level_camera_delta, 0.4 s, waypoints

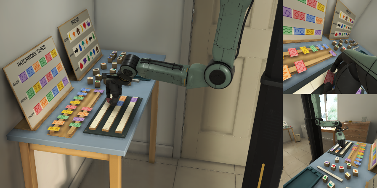R -120 728 1434, -17 99 0, -29 -5 96, 21, tips 22 29 129, 23 84 130, 8 53 84, -13 49 74. Base. Camera 1565, 1 43 90, 100 -3 0

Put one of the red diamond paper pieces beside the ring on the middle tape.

R531508474495548505498t500501500i500498499m500500501r500500501 B500500500
